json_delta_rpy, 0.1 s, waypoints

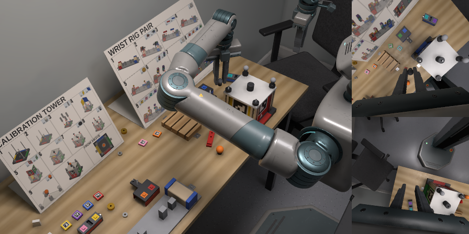R 382 -341 257, 0 0 -100, -11 99 0, 32. L 533 -13 227, 0 0 -100, -62 -78 0, 20. Base. Camera -118 1027 1275, 45 -54 -71, -78 -62 -3

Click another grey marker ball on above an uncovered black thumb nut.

{"right": {"position": {"x": 0.1, "y": 1.2, "z": 0.1}, "rotation": {"roll": 0.0, "pitch": 0.0, "yaw": -0.4}}, "left": {"position": {"x": -11.2, "y": -44.0, "z": -2.2}, "rotation": {"roll": -0.4, "pitch": -0.1, "yaw": -6.0}, "grip": 0.00}, "base": {"forward": 0.0, "left": 0.2, "turn_left": 0.0}}
